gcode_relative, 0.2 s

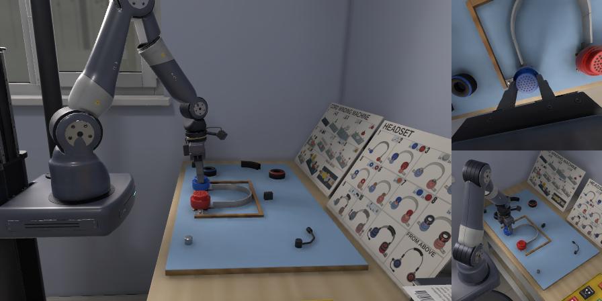R 373 168 63, 9 0 -100, 0 -100 0, 43. Base. Camera 396 -834 409, 6 97 -25, 100 -6 1

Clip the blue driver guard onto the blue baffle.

G91 G1 X0.5 Y0.3 Z4.5 A-0.4 B0.0 C-0.1 S52.5
